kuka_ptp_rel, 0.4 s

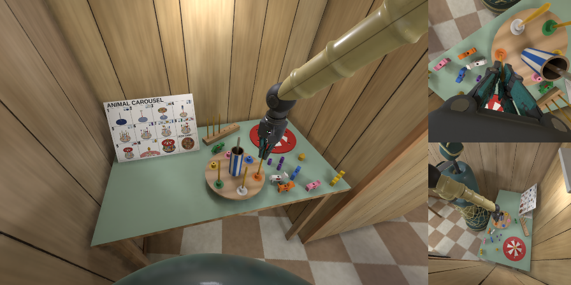R joints 151 17 18 124 -39 -38 71, 600 -172 197, 0 0 -100, 51 86 0, 6. Torso joints 580. Base. Head 3 43. Camera 133 3 674, 73 3 -68, 5 -100 0

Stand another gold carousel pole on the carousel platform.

PTP_REL {A1 -0.79, A2 -0.52, A3 -0.46, A4 0.19, A5 -0.33, A6 1.29, A7 0.21}
GRIP(0.0)
